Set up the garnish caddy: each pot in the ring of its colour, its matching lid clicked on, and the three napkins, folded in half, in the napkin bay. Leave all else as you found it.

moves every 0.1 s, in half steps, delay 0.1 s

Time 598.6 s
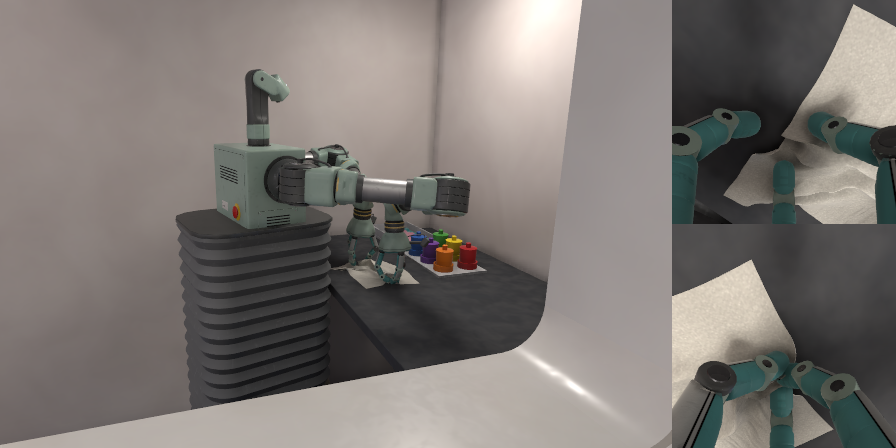C514 R545626581504599490437495423006t500496645i494505644m481509642e566550523 L519623625494599511600507499042t500529647i525486646m475486647e498545681

L496514503
L496514501
L496514501
L496510501
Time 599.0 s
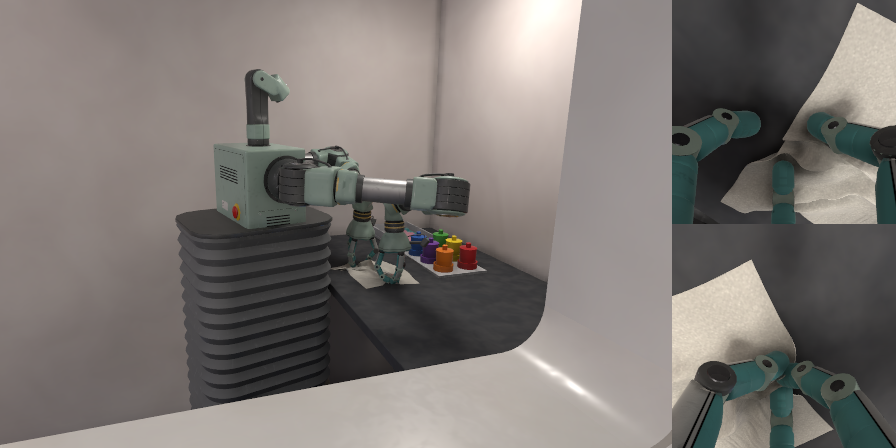C514 R545626581504599490437495423006t500496645i494505644m481509642e566550523 L519625625494599510600506499041t500528646i525486646m475485646e498546681

L496506501t500501501
L496502501
Lm499501501
Lt500502501
L496502501
L498500500m499502500
hold
Lt500502501
hold
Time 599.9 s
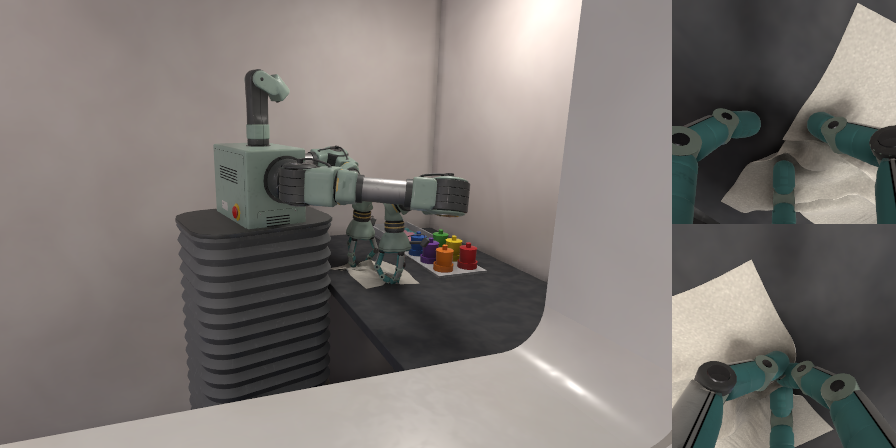C514 R545626581504599490437495423006t500496645i494505644m481509642e566550523 L519625625494599510600506499041t500528646i525486646m475486647e498546681

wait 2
Lt500503501
L496502501502500500500m500499500
L496502501502500498500
Lm500499501
L498500500t500503501
hold
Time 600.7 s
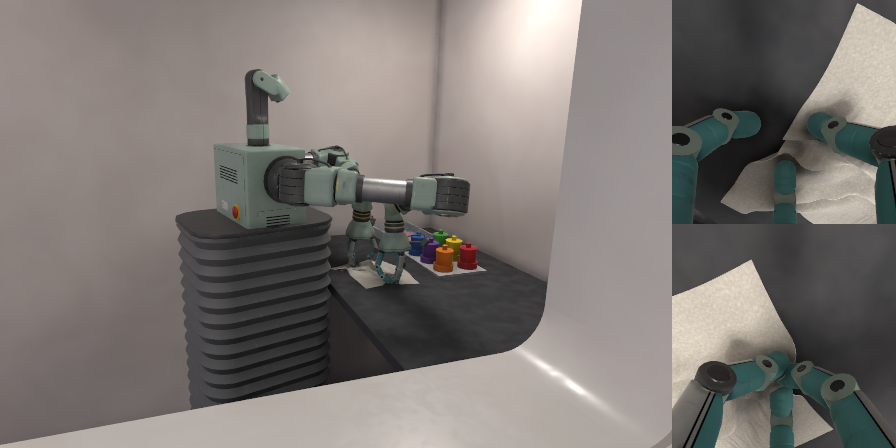C514 R545626581504599490437495423006t500496645i494505644m481509642e566550523 L519625625495599511600505499041t500528647i525486646m475487646e498546681

Lm500498501
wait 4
L498502500t500495500i496502500m505502500
L498502498t500494500
L500502498i496502500
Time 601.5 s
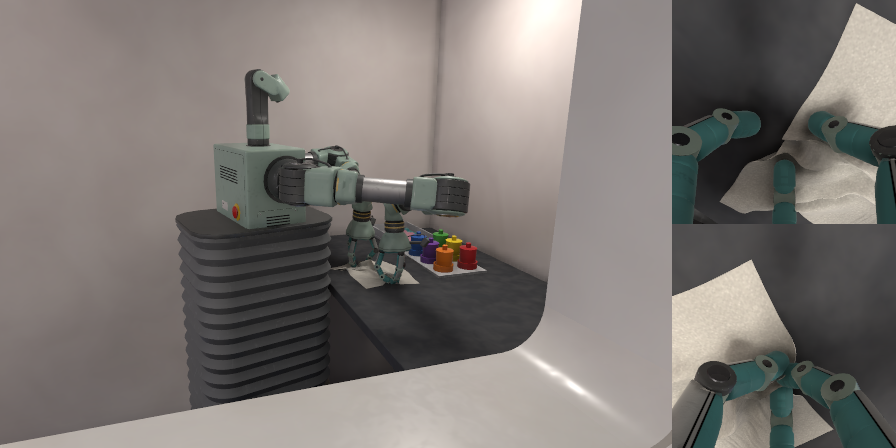C514 R545626581504599490437495423006t500496645i494505644m481509642e566550523 L519625625495599511600505499041t500529647i525486646m475486647e498546681

L500502498t500494499i496502500m505503499
L500502498t500494499i496502500m505504499
L500502498t500494500i496502500
L499500496t500495500i496502500m504503500
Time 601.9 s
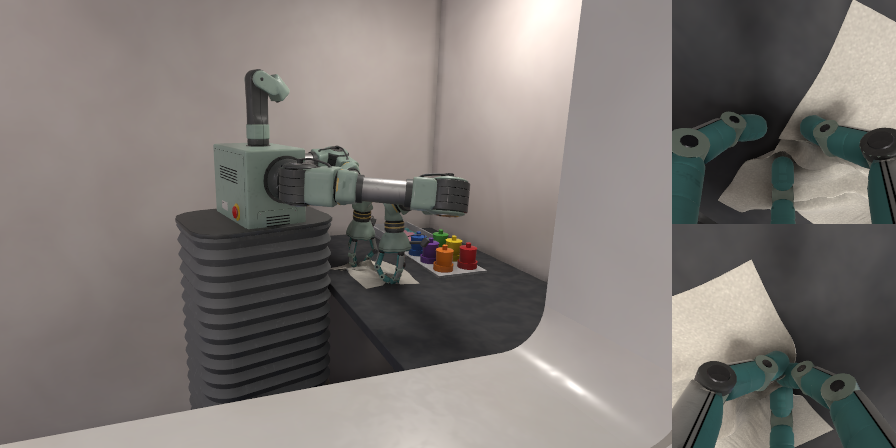C514 R545626581504599490437495423006t500496645i494505644m481509642e566550523 L520625624495599511600505499030t500522647i520489647m480487647e499546680

Rm516493493 L499500496t500495500i496502500m504503500
L497502494t500494500i496502500
L499502494t500495500i496502500m504503500
Lt500494500i496503500m504502500
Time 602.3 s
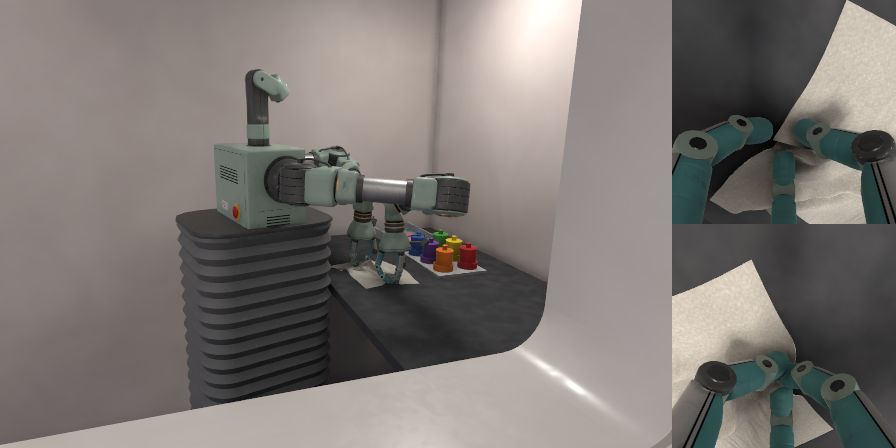C514 R545626581504599490437494423006t500496645i494505644m481509642e566550523 L520625623495599511600505499019t500517647i515491647m484491646e499546679

L497504494t500500499i496503500m504502500
Li496503500m504503500
Li495502500m504503500
L498502498i494502499m504502500
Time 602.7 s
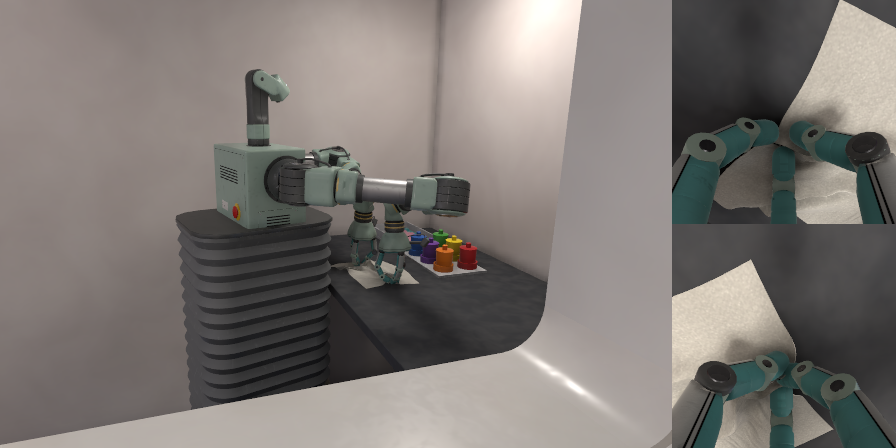C514 R545626581504599490437495423006t500496645i494505644m481509642e566550523 L521625623495599511600505499011t500514646i512494647m488493646e500546679

Li494502499m499500500
Lt500501500i493502499
hold
Li494502499
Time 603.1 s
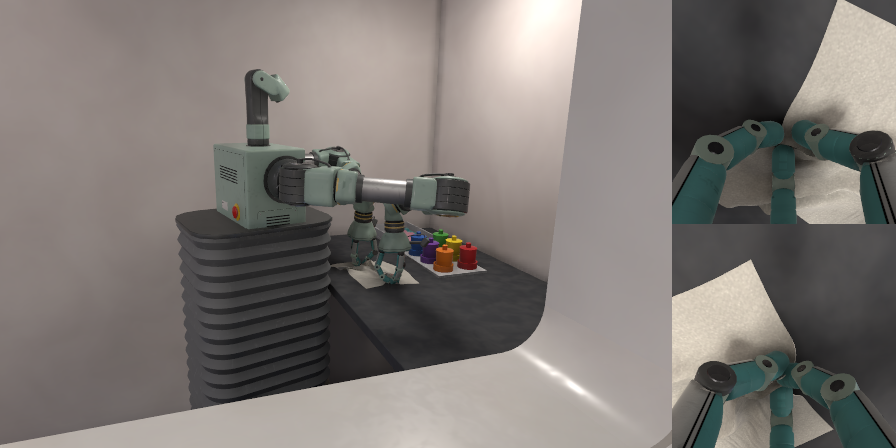C514 R545626581504599490437495423006t500496645i494505644m481509642e566550523 L521625622495599511600505499009t500515646i508496647m489493646e500546678

Li494503499
L498500500i494503499
Lt500497499i492504495m505503497
Lt500488495i483509487m516509491
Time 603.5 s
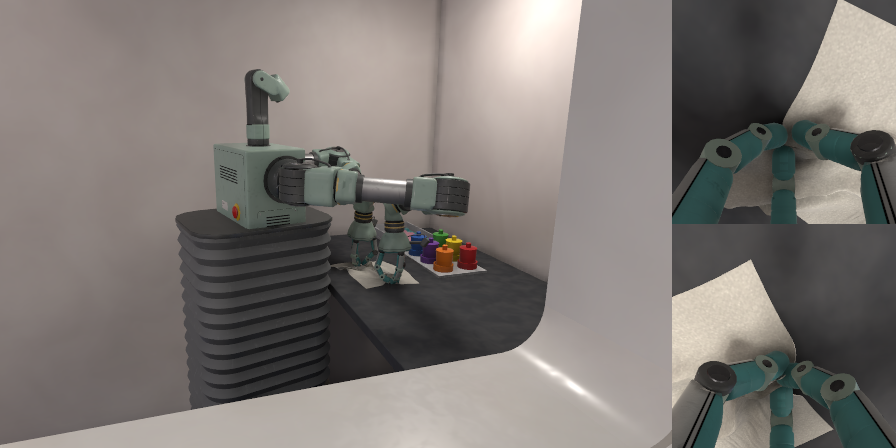C514 R545626581504599490437495423006t500496645i494505644m481509642e566550523 L521625622495599511600505499007t500516646i505498648m489493646e500546678

Lt500481490i475514478m525514483
L498500500t500483490i475513479m525514482
L496500501t500484491
L496500501t500490495i482508487m517508489
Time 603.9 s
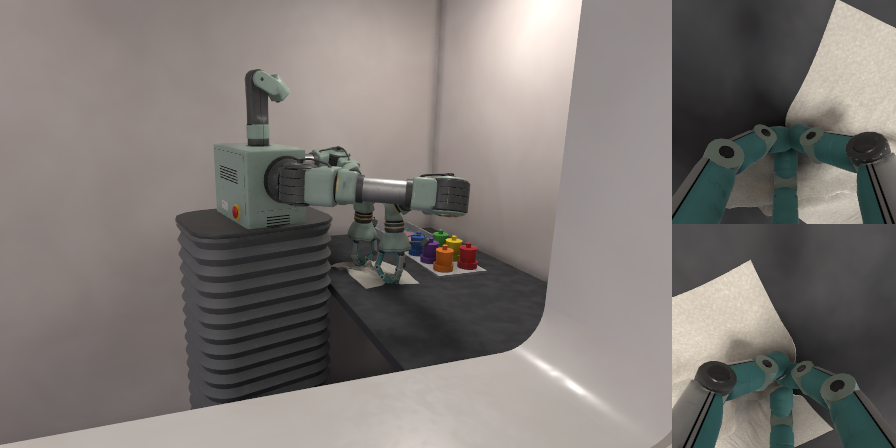C514 R545626581504599490437495423006t500496645i494505644m481509642e566550523 L521625622495599511600505499000t500511644i502501645m491496645e500547678

Lt500496498i489504493m510504494
Lt500493497i486506491m513506493
Lt500491495i483508488m516508490
Lt500489494i481509486m518509488
Lt500487493i479510484m520511486
Lt500484491i475512480m524512483
R498498498 L498496500
R498494498 L498490500
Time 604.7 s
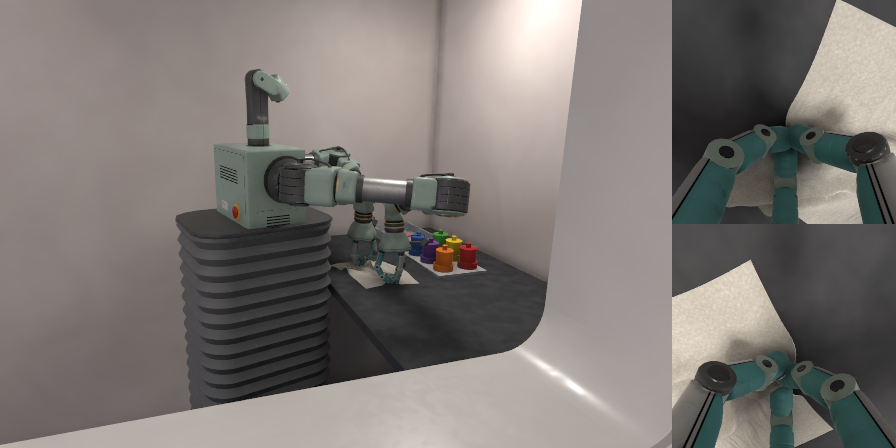C514 R545626581504599490437495423006t500496645i494505644m481509642e566550523 L521625622495599511600505499000t500510644i503501645m491496645e500547678

R498488498 L498486500m524512482
R496484501 L496482501t500489494i481509486m518509488
R496482501 L496482501t500495498i488505493m510505494
R496482501 L496482501
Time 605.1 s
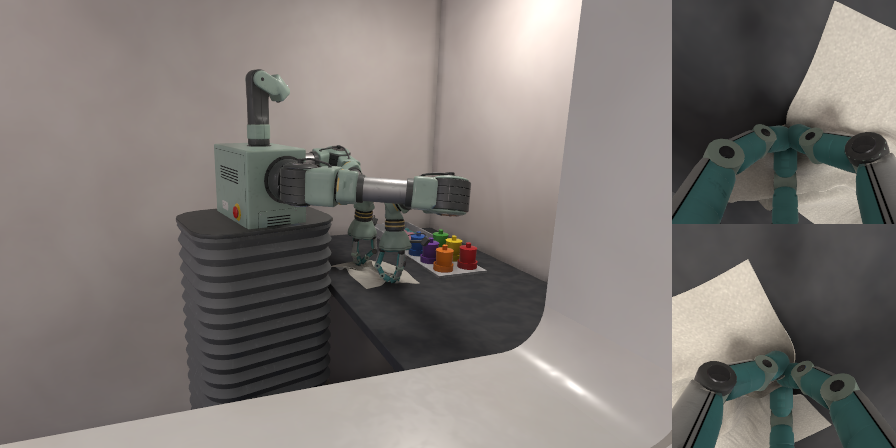C514 R545624581503599490437494423006t500496645i494505644m481509642e566550523 L521624622495599511600505499000t500510644i503501646m492496645e500546678

R498482500 L498482500m511505494
R498482500 L498482500i487506492
R498482500 L498482500
R496482501 L496484501t500492496i486507491m513506492
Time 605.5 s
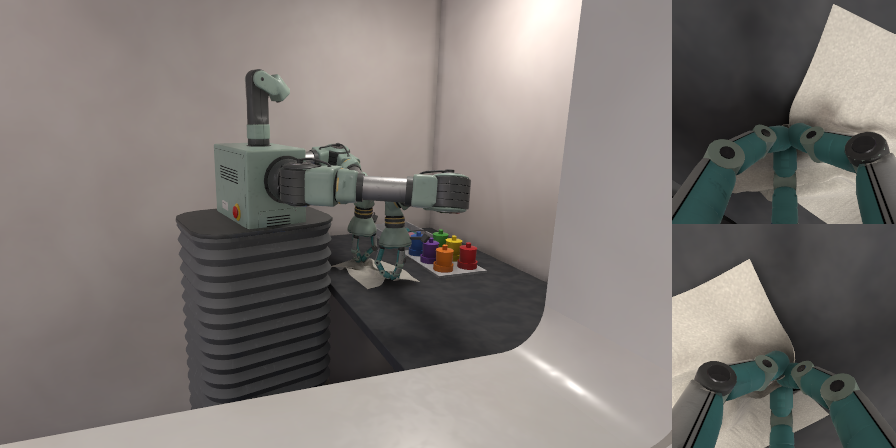C514 R545622581504599490437494423006t500496645i494505644m481509642e566548523 L521621622495599511600505499000t500511645i503500646m491496646e500544679

R496482501 L496484501t500490495i483508488m515508490
R496484501 L496486501t500498502i500498501m499498501
hold
Lt500497501
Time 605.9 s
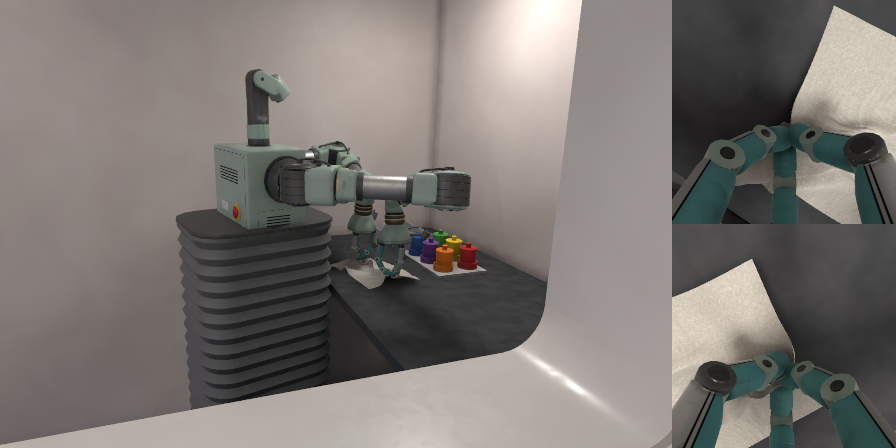C514 R545619581504599490437494423006t500496645i494505644m481509642e566547522 L521619622495599511600505499000t500511646i503499647m492496646e499542679

R498496500 L498496500t500494499
Lt500493499i499501499
hold
L496498501t500496497i495505496m505503497
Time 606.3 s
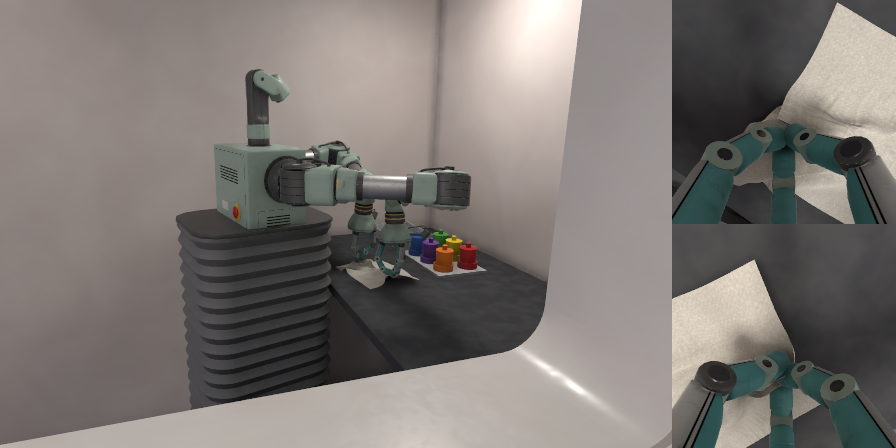C514 R545619581503599490437494423006t500496645i494505644m481509642e566546522 L521619622495599511600505499001t500507648i504495648m490494647e499542679

L494498503t500501498i499503497m502501498
L495496505t500513500i511496499m493496500
L493496507500502500500t500521500i521490499m484490500
L493494509t500522500i523488500m483490501
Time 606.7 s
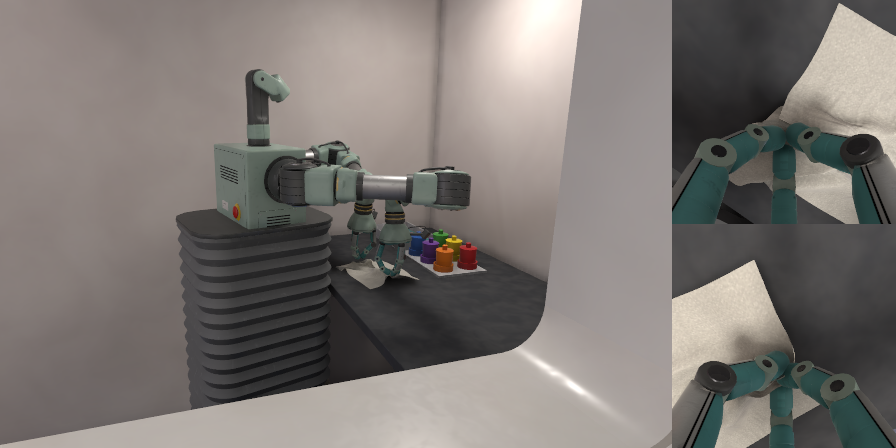C514 R545619581504599490437494423006t500496645i494505644m481509642e566546522 L520618623495599511600505499009t500514647i508495646m488493646e499542679

L493494509
L493494509500502500500m493496500
L493494507
L493494507i501500500
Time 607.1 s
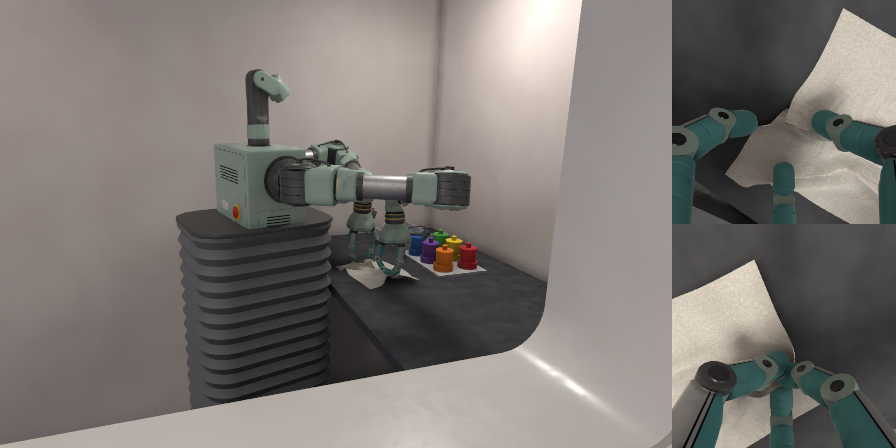C514 R545619581504599490437494423006t500496645i494505644m481509642e566546522 L520618624495599511600506498047t500532647i527484647m473484647e498541680

L493494507500502500500
L493494509
L493494509498502500500
L493494509
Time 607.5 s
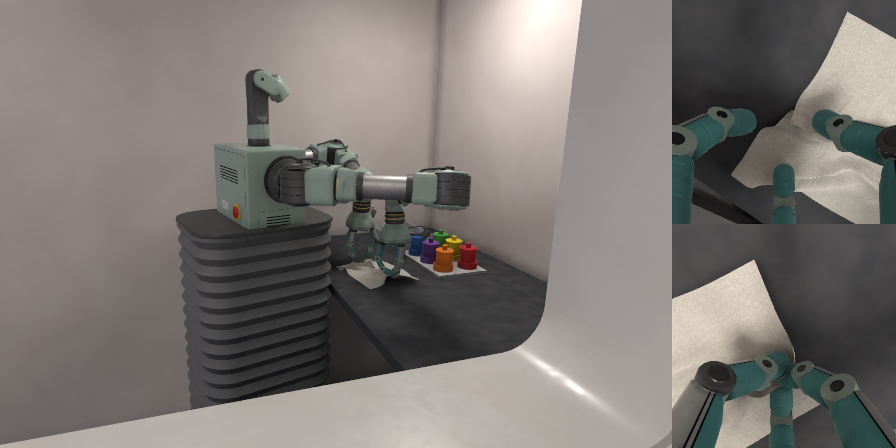C514 R545619581504599490437494423006t500496645i494505644m481509642e566546522 L519617625495599511600506497048t500532647i528484647m472484646e498540681

L495494507500502500500
hold
hold
hold
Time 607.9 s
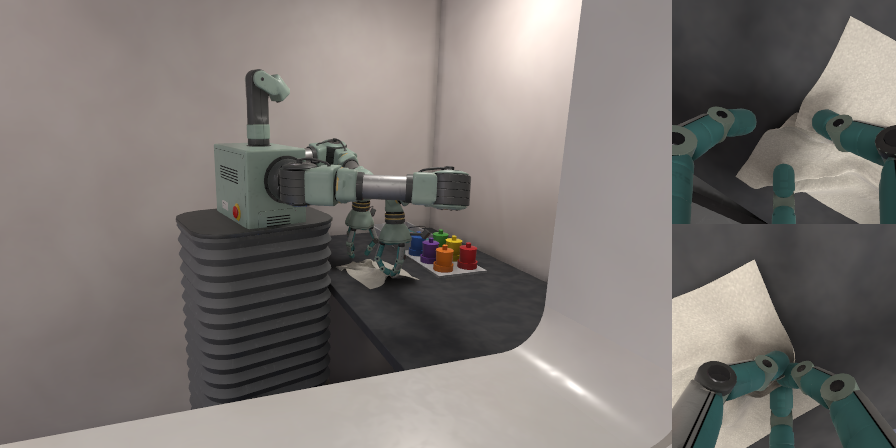C514 R545619581504599490437494423006t500496645i494505644m481509642e566546522 L519617626495599511600506496048t500532647i528484647m472484646e497540683

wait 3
L496502503498502500500
L498506502498504500500
L499512504498506500500
L501516504500508498500
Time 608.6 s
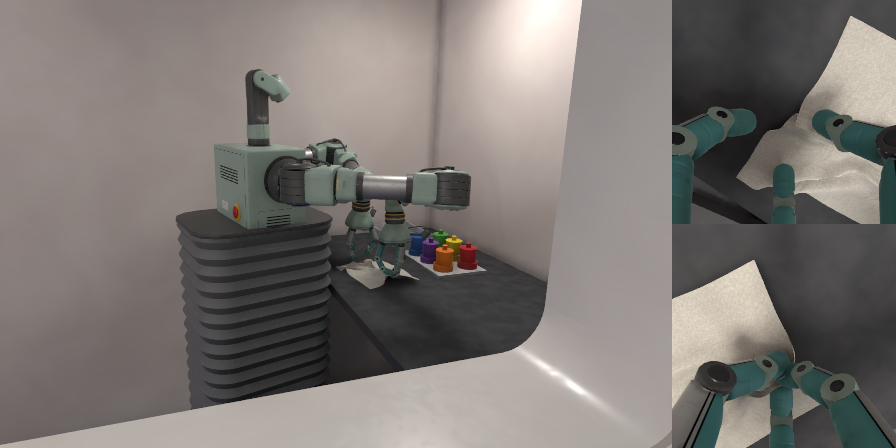C514 R545619581504599490437494423006t500496645i494505644m481509642e566546522 L519617626494599511600506495048t500532647i528484647m472484646e497540683

L503522506500512498500
L503526508498514498500
L503526508498514500500
L503524508498512500500
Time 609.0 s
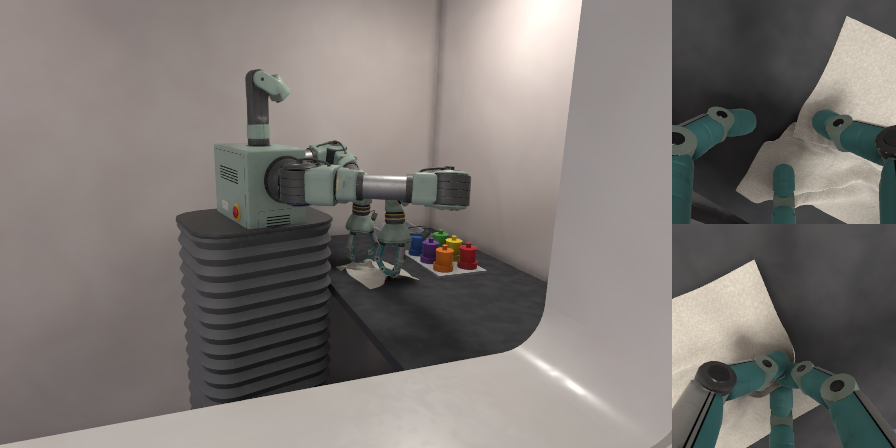C514 R545619581504599490437494423006t500496645i494505644m481509642e566546522 L520621627496599511599505489048t500532647i528484647m472484646e497542683

L503518506
L501512504500506498500
L498506502
L498502500
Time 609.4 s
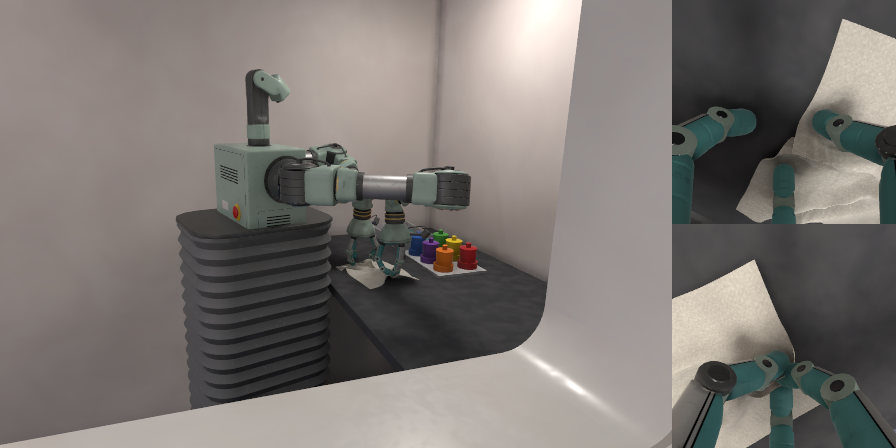C514 R545619581504599490437494423006t500496645i494505644m481509642e566546522 L520625628496599510599506484048t500532647i528484647m472484646e497544684

L498500500500502500500
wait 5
Lm501501501
hold
hold
Lt500500501
hold
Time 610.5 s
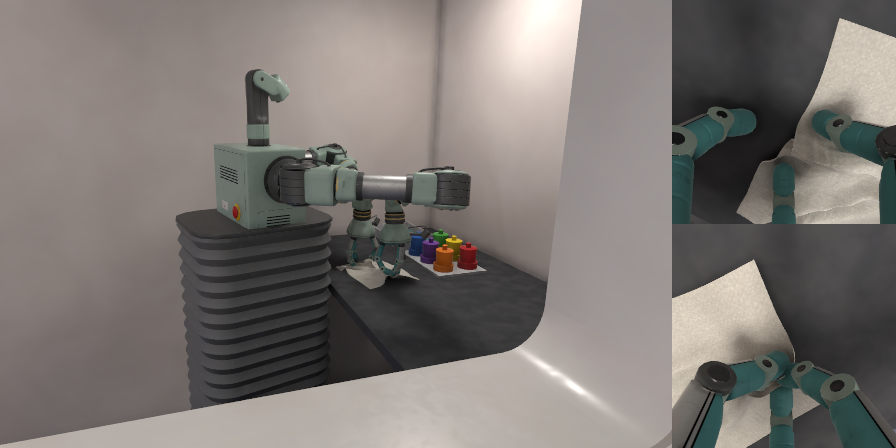C514 R545619581504599490437494423006t500496645i494505644m481509642e566546522 L521625628496599510598505482048t500532647i528484647m473484647e497544684

Lm500501500
hold
Lt500501500
hold
Lt500501499m500501499
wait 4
L496500501t500499500i496502499m503502499
Lt500495499i492504497m507504498
Lt500494499i491505497m508505498
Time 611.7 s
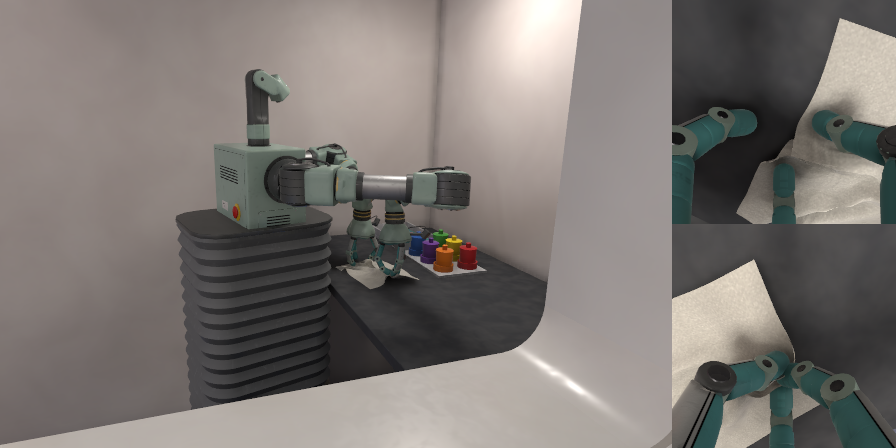C514 R545619581504599490437494423006t500496645i494505644m481509642e566546522 L521625628497599510598505482046t500532646i526485646m473485646e497544684

L496500501m506503499
Lt500503501i506497502m495497502
Lt500505502
Lt500506502
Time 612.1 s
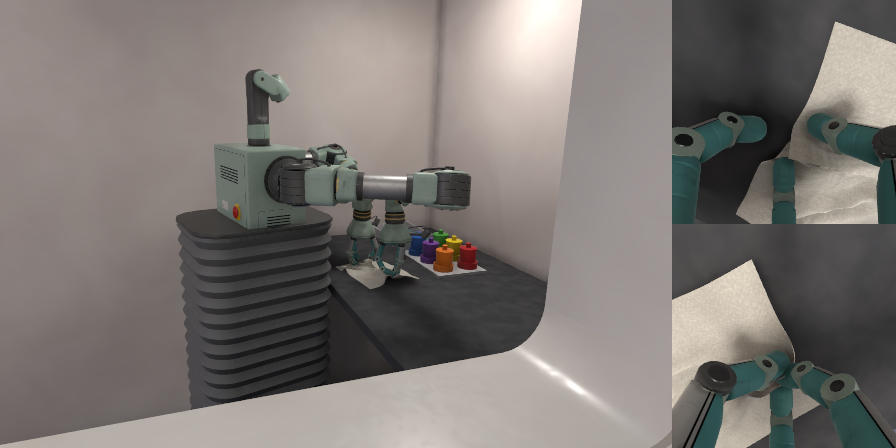C514 R545619581503599490437494423006t500496645i494505644m481509642e566546522 L520625628497599510598505482038t500528645i522487645m477487645e497544684

Lt500506502m496498501
Lm496498501
Lt500509501i503498500m494496500
L501502504t500520501i510494500m485491500
L503500506500498500500t500531499i517490500m475486499
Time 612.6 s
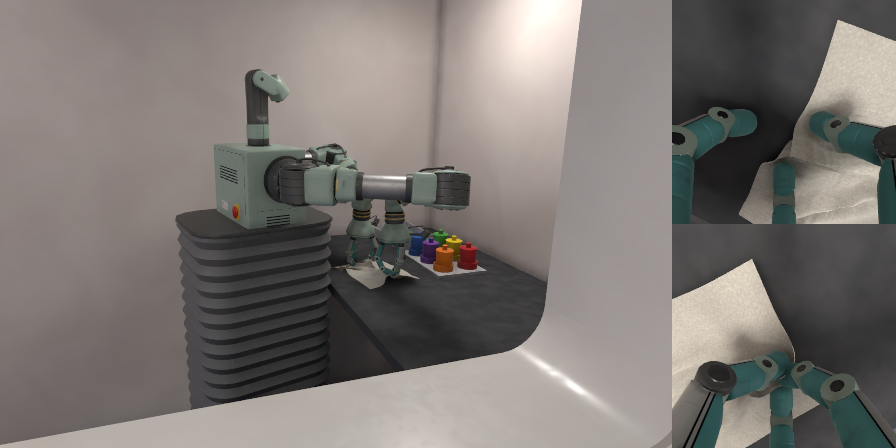C514 R545619581504599490437494423006t500496645i494505644m481509642e566546522 L520625628496599510598505482046t500530646i528484646m473485646e497544684

Lt500538498i519489500m470483498
L505502505t500534496m473484497
L503500506t500519497m478487497
L501500506500498500500t500494501m484491498
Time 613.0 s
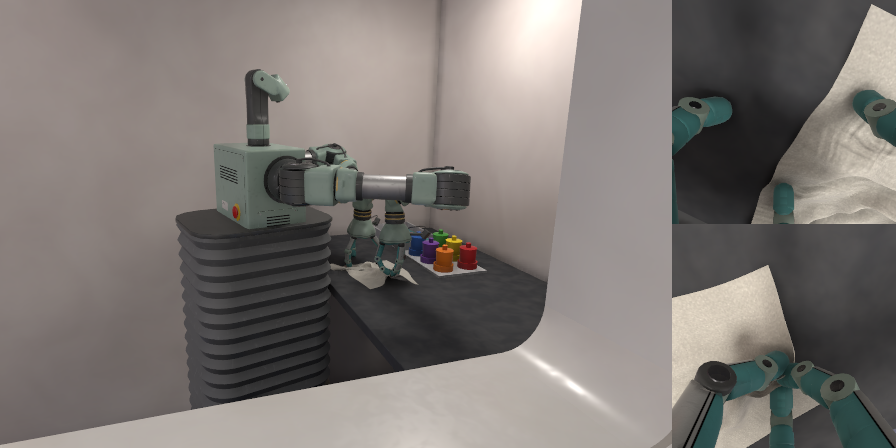C514 R545619581503599490437494423006t500496645i494505644m481509642e566546522 L521625629496599510598505483103t500568645i546474647m450471645e496544684

L499498506t500485503m491496499
L501498508t500485503m503502501
L501500508500498500500t500487502i492504500m513508504
L501502510t500482500i482510498m526515503
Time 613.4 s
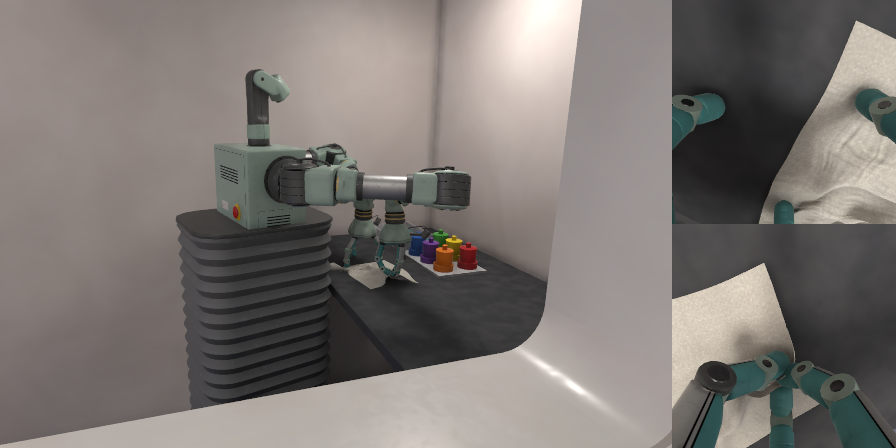C514 R545619581504599490437494423006t500496645i494505644m481509642e566546522 L522625630497599510599505484113t500563646i549472646m436463644e496544685

L499502510t500499500i502499500m507504502
L500502512t500501500m506504501
L502502512502498500500t500505500m504502500
L503500510t500500501i486508499m511505501
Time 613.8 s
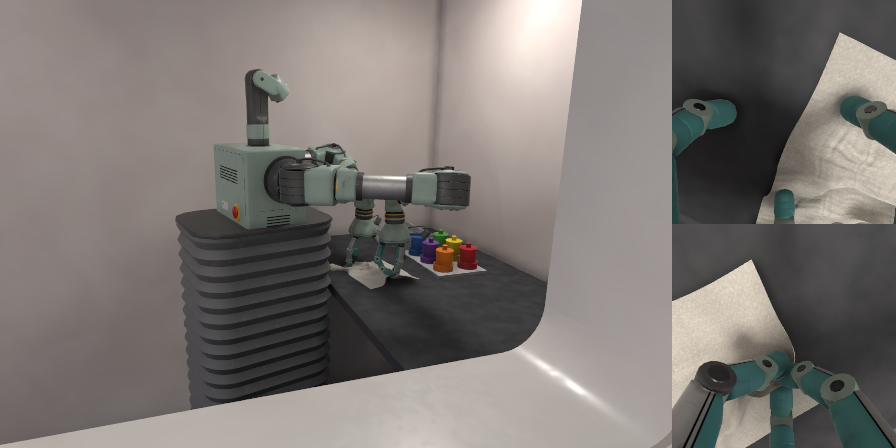C514 R545619581504599490437494423006t500496645i494505644m481509642e566546522 L522625631496600509599505484096t500555646i544474647m446469646e495544685

L505500509502496500500t500492500i474515496m520510500
L503500510t500491500i475515496m520511500
L503500510i487508497m514509499
L501500510502498500500t500493499i494503500m507505499
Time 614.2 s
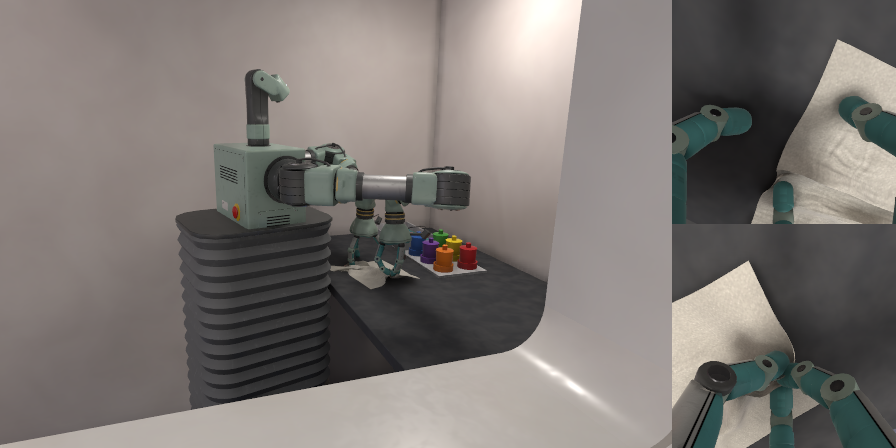C514 R545619581503599490437494423006t500496645i494505644m481509642e566546522 L523625632496600509599505486071t500551647i527485644m459475646e495544686

L499500510t500494500
L499500510t500495500i499500502
hold
L499500504
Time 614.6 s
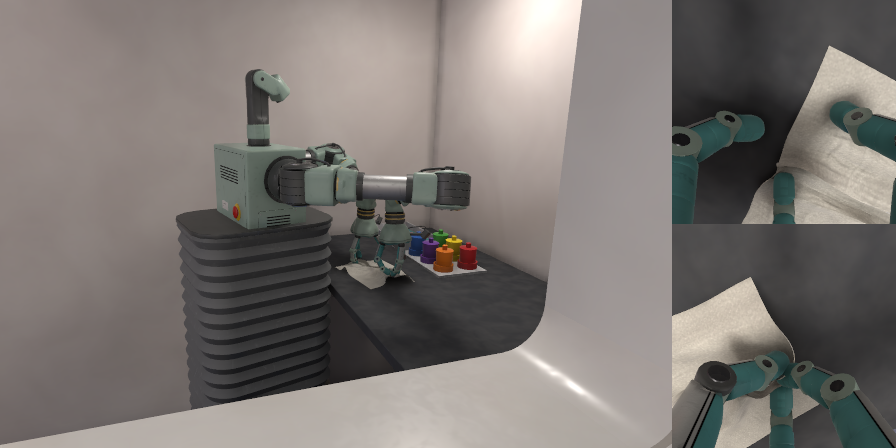C514 R545619581504599490437494423006t500496645i494505644m481509642e566546522 L524625633496599510599505486058t500545646i522487644m465480646e495544686

Lt500498500m500500501
Li500500501
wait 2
L498502502
hold
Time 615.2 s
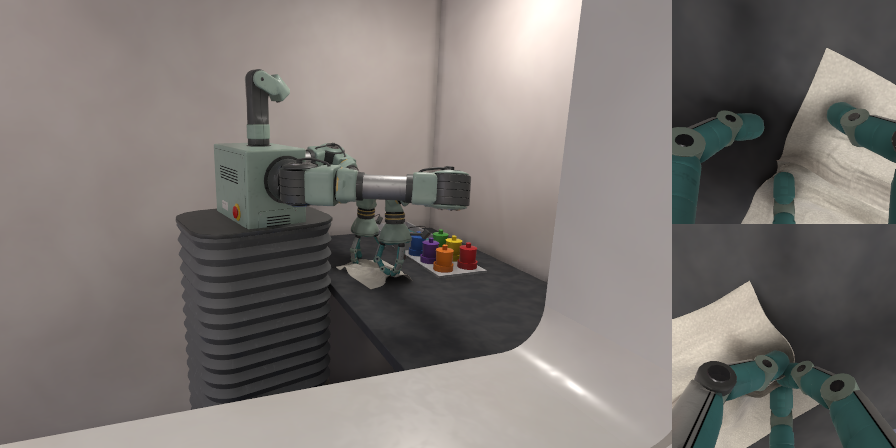C514 R545619581504599490437494423006t500496645i494505644m481509642e566546522 L524625633496599510599505486057t500544646i522487646m465480646e495544686

hold
L496496501t500497500i498502499m502501500
L496494501t500490499i489506496m511506498
L493492497502498500500t500482496i480511490m521512493
L493494493t500477493i475514485m527516489
L490494489t500480494i479512488m523513490
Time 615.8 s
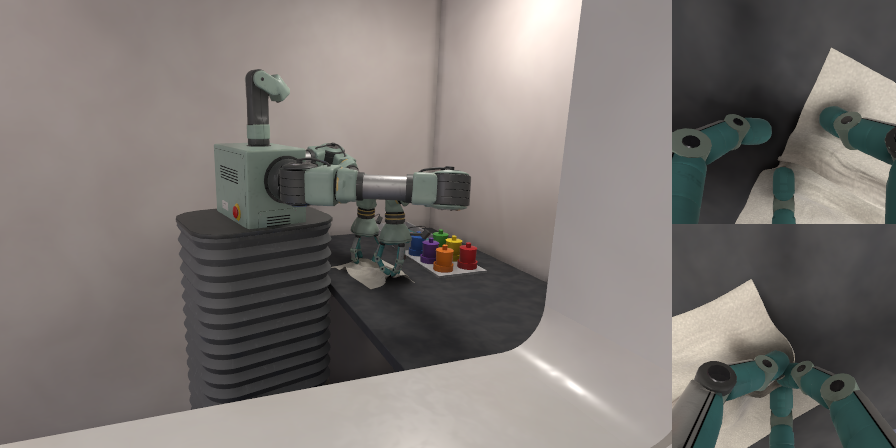C514 R545619581503599490437494423006t500496645i494505644m481509642e566546522 L524625633496599510599505487037t500534645i513492643m474485644e495544686

L488496488t500485496i486508494m515509494
L488496486500498500500i492504499
L488496488t500497501i496500503m504503500
L488498488t500499502i500498505m501502502
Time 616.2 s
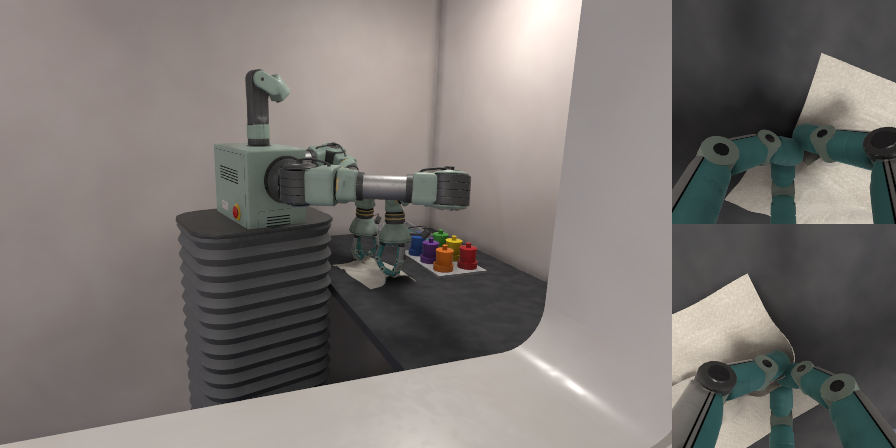C514 R545619581504599490437494423006t500496645i494505644m481509642e566546522 L523624631496599510599505487006t500516641i496505634m491494639e495544685

L488498490i500497506m501502502
L491498491t500496500i499498504m503503500
Lt500490496i492503497m511508494
Lt500484493i486507490m519512488
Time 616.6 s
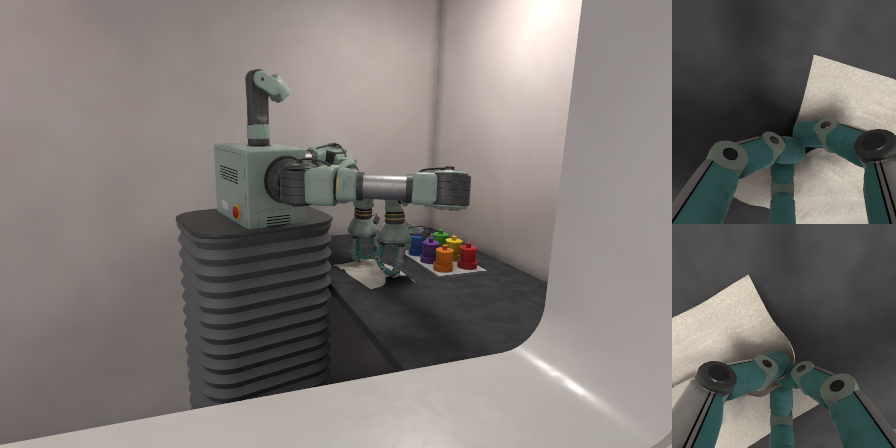C514 R545619581504599490437494423006t500496645i494505644m481509642e566546522 L521624630496599510599505488008t500516644i494505638m490493643e496544684

Lt500488496i490504496m514509493
Lt500495499i500499503m505506498
Lt500501502i508495510m497502502
Lt500502502i510494510m496501503
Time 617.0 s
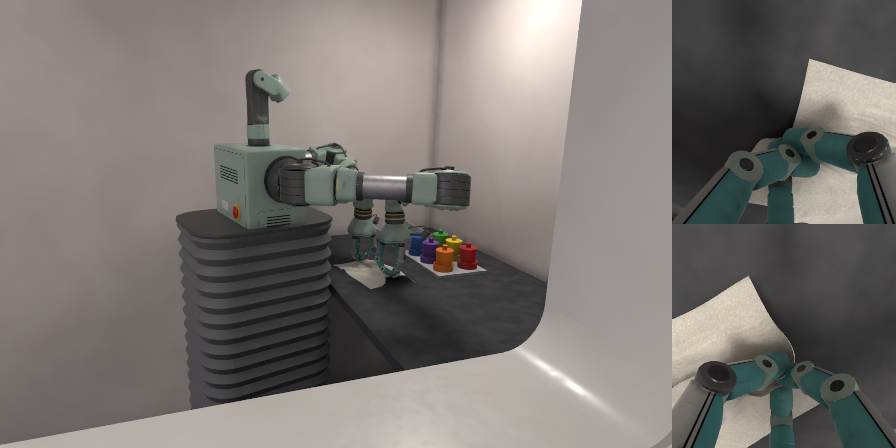C514 R545619581503599490437494423006t500496645i494505644m481509642e566546522 L521624629496599510599505488005t500508642i483510633m499496640e496544684

Li511494509m496501503
Lt500499501i510493508m498502502
Lt500499501i510493507m499502501
Lt500500501i511494508m499502501
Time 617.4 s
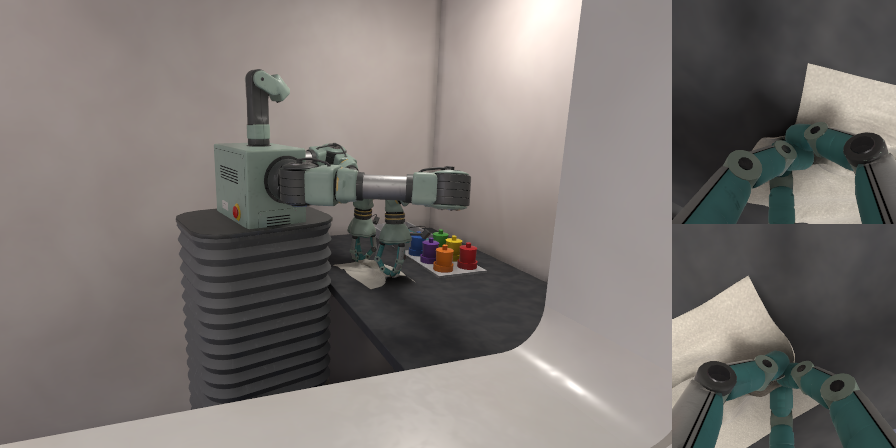C514 R545619581504599490437494423006t500496645i494505644m481509642e566546522 L521624629496599510599505488006t500510644i487508637m495495644e496544684

Li511494508
Lm499502501
Lt500501501i511495508m499502500
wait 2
Lt500502500i513493508m497501500
Lt500511501i525486509m488497501
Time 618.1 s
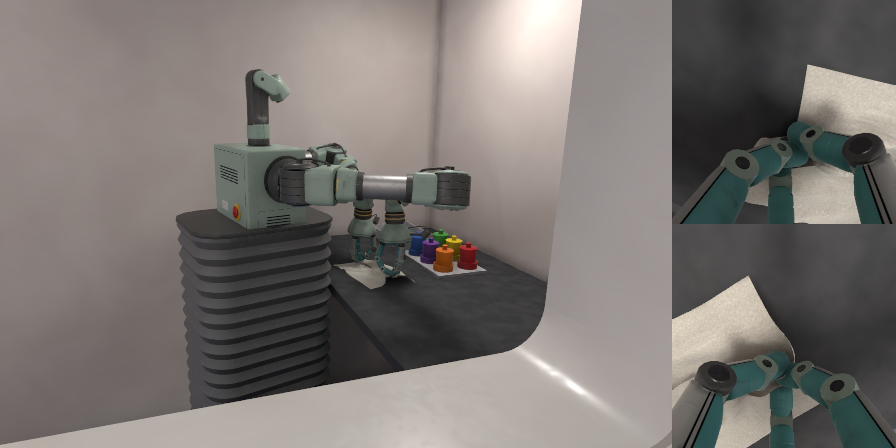C514 R545619581504599490437494423006t500496645i494505644m481509642e566546522 L521624629496599510599505488007t500512647i489506640m493492646e496544684

Lt500518500i534481508m479492501
Lt500518499i533481504m479491499
Lt500515499i524486500
hold
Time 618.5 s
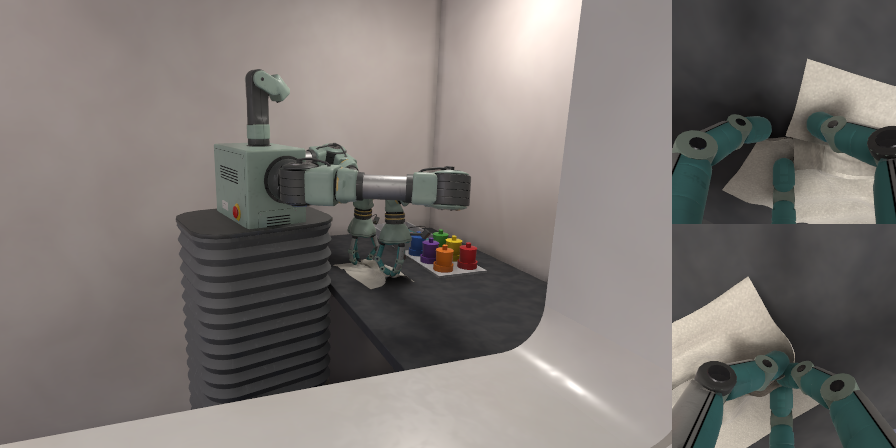C514 R545619581504599490437494423006t500496645i494505644m481509642e566546522 L521624629496599510599505488040t500530647i521488647m474485647e496544684

Lt500504500m497498500
hold
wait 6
L498494500
L498490502
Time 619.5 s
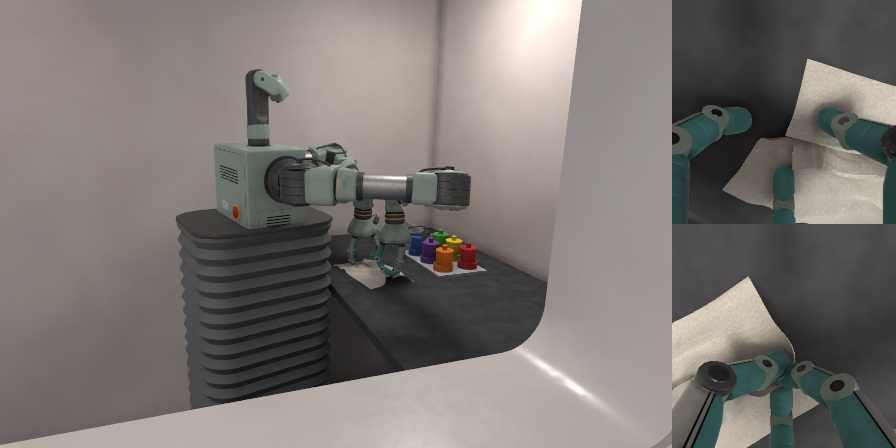C514 R545619581504599490437494423006t500496645i494505644m481509642e566546522 L521624629496599510599505488056t500536647i531482647m469482647e496544684

L496484503
L496482503
L496480503
L496480503
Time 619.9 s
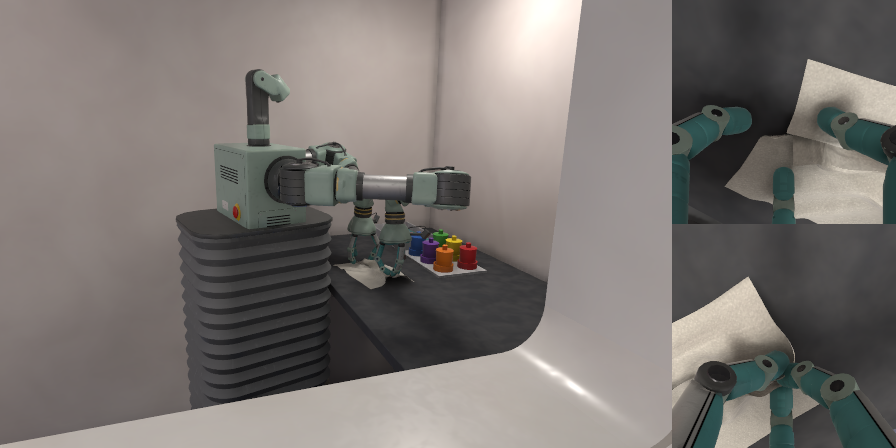C514 R545619581503599490437494423006t500496645i494505644m481509642e566546522 L521622630496599510599505488056t500536647i531482647m469482647e496543684

L496480503
L496482503
L501482506502500498500
L509484509503502493500
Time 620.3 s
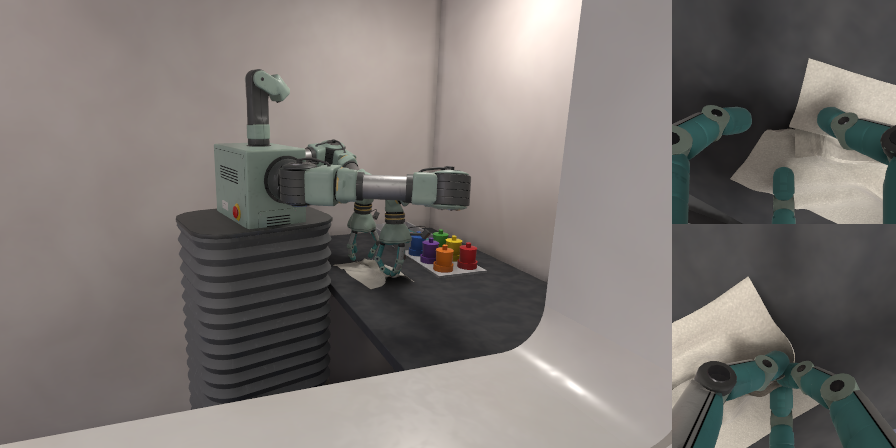C514 R545619581504599490437494423006t500496645i494505644m481509642e566546522 L521620630496599510599505488056t500536647i531482647m469482647e496541685

L518486510505504491500
L524488511506504489500
L526490510506504487500
L526488512506504487500
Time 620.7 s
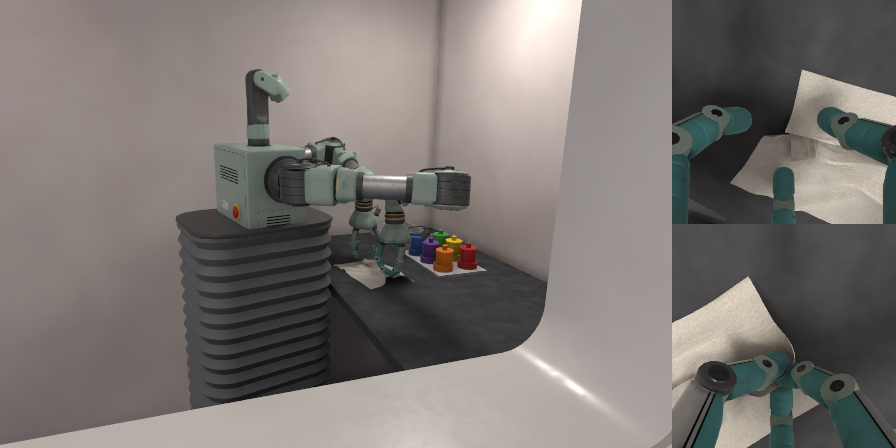C514 R545619581504599490437494423006t500496645i494505644m481509642e566546522 L524618631500599513599502487056t500536647i531482647m469482647e495538685

L526488512506504487500
L526488512506504487500
L524490511506504487500
L524490511508504487500
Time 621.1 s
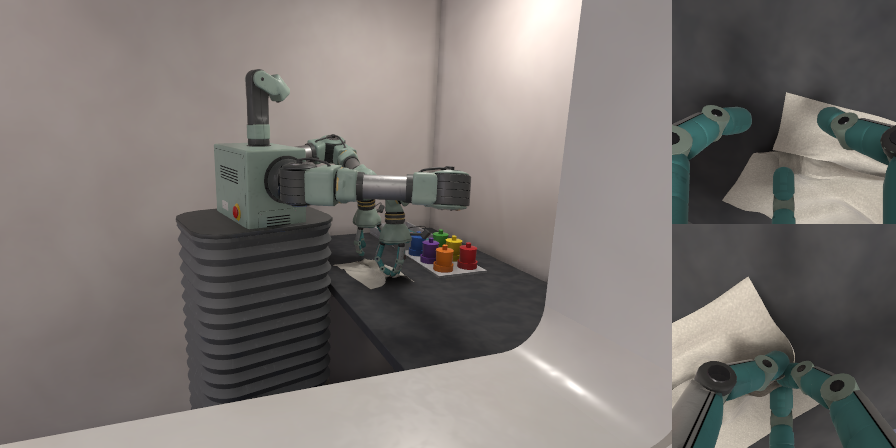C514 R545619581504599490437494423006t500496645i494505644m481509642e566546522 L529616633507598516599495485056t500536647i531482647m469482647e496536684

L524488511508504487500
L526488512508504487500
L520490509504504489500
L511492506
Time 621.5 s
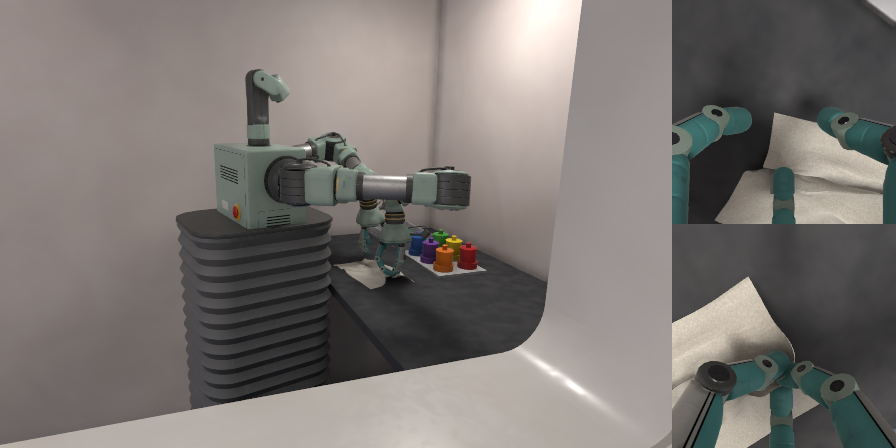C514 R545619581504599490437494423006t500496645i494505644m481509642e566546522 L534615635515597520598489482056t500536647i531482647m469482647e496534683

L503496504501502496500
hold
L498498500
hold
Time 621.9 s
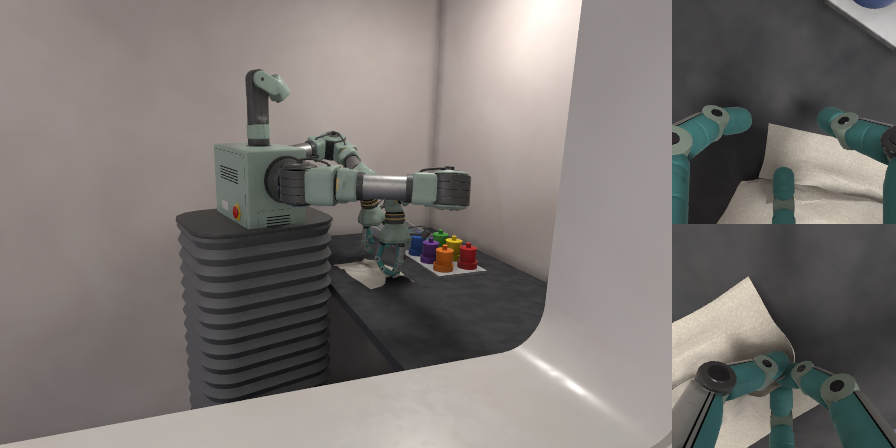C514 R545619581504599490437494423006t500496645i494505644m481509642e566546522 L535614636518596521597486480056t500536647i531482647m469482647e496533683

hold
hold
L496500501t500492500i493504500m507504500
L496502501t500488500i490506500m510506500
L496506499500500498500t500488500i490506500m510506500
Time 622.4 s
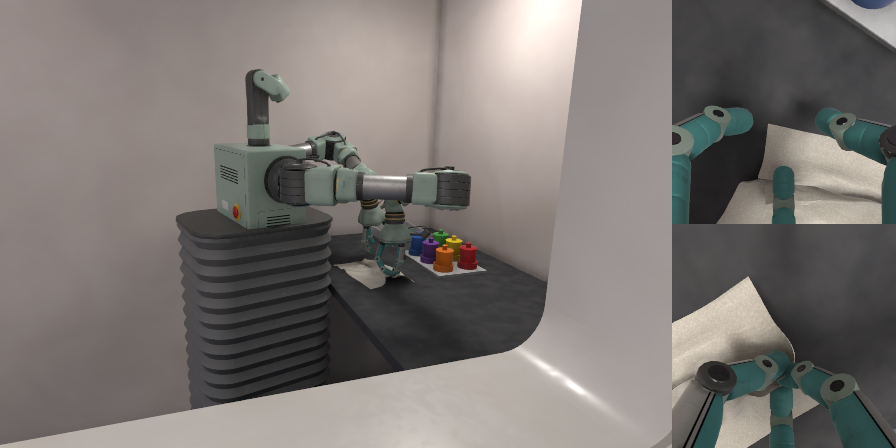C514 R545619581504599490437494423006t500496645i494505644m481509642e566546522 L536614636519596521597486480049t500533647i528484647m472483647e496533683

L498508498502500498500t500498499i497502499m503502499
L498512498503500495500t500491496i488507495m511507495
L498516498t500498499i498501499m502501499
L498518498503500495500t500490498i489506496m511506496
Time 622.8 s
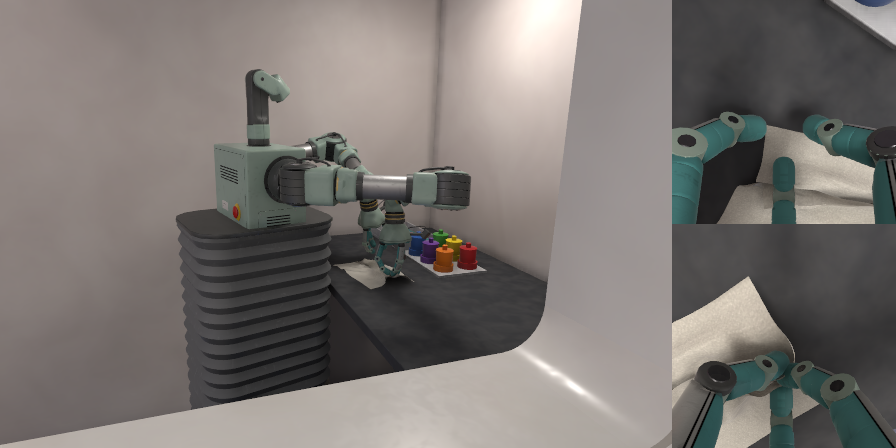C514 R545619581504599490437494423006t500496645i494505644m481509642e566546522 L536616636520595522597484480027t500522645i518490645m482489644e497534682

L498518498503500495500t500487495i484509492m516509492
L498516498503500495500t500502502i502499502m498499502
L498516498503500495500t500501501i500500501m500500501
L497516496t500508504i511494506m490494506
